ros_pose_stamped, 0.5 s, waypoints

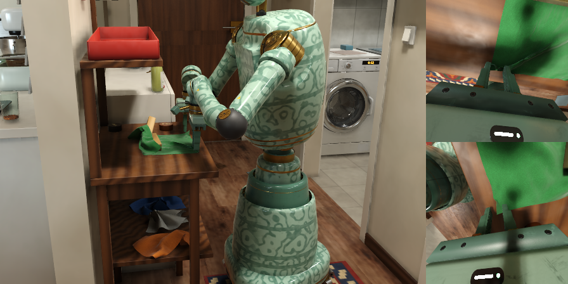R 349 -96 807, 6 1 -100, 100 1 6, 24. L 354 109 806, 7 -1 -100, -2 -100 1, 28. Base. Camera 572 1622 1324, -17 -93 -31, -98 18 0
right_pose: {position: {x: 0.3495, y: -0.0963, z: 0.8070}, orientation: {x: 0.705, y: 0.709, z: 0.024, w: 0.015}}
right_gripper: {position: 0.0235}
left_pose: {position: {x: 0.3536, y: 0.1090, z: 0.8058}, orientation: {x: 0.999, y: -0.008, z: 0.033, w: 0.003}}
left_gripper: {position: 0.0276}
base: {forward: 0.0000, left: 0.0000, turn_left: 0.000}

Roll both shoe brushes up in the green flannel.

right_pose: {position: {x: 0.3554, y: -0.0988, z: 0.8302}, orientation: {x: 0.701, y: 0.712, z: 0.041, w: 0.032}}
right_gripper: {position: 0.0342}
left_pose: {position: {x: 0.3630, y: 0.1205, z: 0.8311}, orientation: {x: 0.994, y: -0.099, z: 0.054, w: -0.003}}
left_gripper: {position: 0.0236}
base: {forward: 0.0001, left: -0.0001, turn_left: 0.000}
